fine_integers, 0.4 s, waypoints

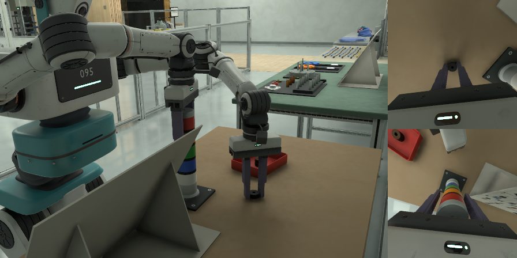R 402 67 921, 0 0 -100, 17 -99 0, 76. L 575 136 776, 0 0 -100, -80 -60 0, 29. Base. Camera 837 -693 1265, -45 83 -33, 89 46 -4
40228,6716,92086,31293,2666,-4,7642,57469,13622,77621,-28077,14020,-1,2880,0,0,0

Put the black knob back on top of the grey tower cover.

40021,5535,107658,31296,2669,9,7642,54711,12523,93345,-30229,8375,-14,2350,-5,9,2
